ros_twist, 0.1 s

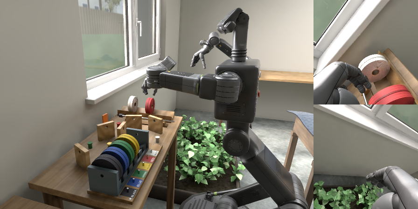R 331 -470 304, 0 0 -100, 91 -42 -1, 96, tips 15 -12 123, 21 106 124, 4 106 125, -13 107 122, -28 104 102. L 527 -94 167, 1 18 -98, -99 -16 -3, 35, tips 15 -22 125, 23 -72 126, 6 -72 126, -10 -40 66, -21 -39 60. Base. Camera -74 1033 534, 42 -85 -33, -90 -45 1

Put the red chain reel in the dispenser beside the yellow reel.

right_twist: {linear: {x: 0.000, y: 0.000, z: 0.000}, angular: {x: 0.00, y: 0.00, z: 0.00}}
right_gripper: {position: 0.096}
right_thumb: {thumb_x: 0.000, thumb_y: 0.000, thumb_z: 0.000}
right_index: {index_x: 0.000, index_y: 0.000, index_z: 0.000}
right_middle: {middle_x: 0.000, middle_y: 0.000, middle_z: 0.000}
right_ring: {ring_x: 0.000, ring_y: 0.000, ring_z: 0.000}
right_little: {little_x: 0.000, little_y: 0.000, little_z: 0.000}
left_twist: {linear: {x: 0.001, y: 0.000, z: -0.050}, angular: {x: 0.00, y: 0.00, z: 0.00}}
left_gripper: {position: 0.035}
left_thumb: {thumb_x: 0.000, thumb_y: 0.000, thumb_z: 0.000}
left_index: {index_x: 0.000, index_y: 0.000, index_z: 0.000}
left_middle: {middle_x: 0.000, middle_y: 0.000, middle_z: 0.000}
left_ring: {ring_x: 0.000, ring_y: 0.000, ring_z: 0.000}
left_little: {little_x: 0.000, little_y: 0.000, little_z: 0.000}
cmd_vel: {linear: {x: 0.000, y: 0.000}, angular: {z: 0.00}}
